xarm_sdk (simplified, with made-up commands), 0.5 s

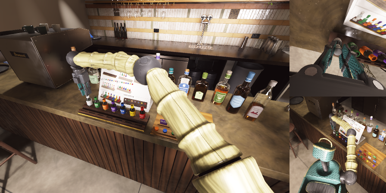R 922 171 138, -1 0 -100, -57 -82 1, 21. Base. Head -16 36. Camera 134 -24 616, 78 -22 -59, -27 -96 0
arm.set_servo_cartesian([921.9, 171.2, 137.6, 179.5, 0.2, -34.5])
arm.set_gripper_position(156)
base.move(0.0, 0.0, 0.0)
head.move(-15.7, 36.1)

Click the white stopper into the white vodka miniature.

arm.set_servo_cartesian([921.8, 171.3, 123.7, 179.5, 0.2, -34.5])
arm.set_gripper_position(94)
base.move(0.2, 0.0, 0.0)
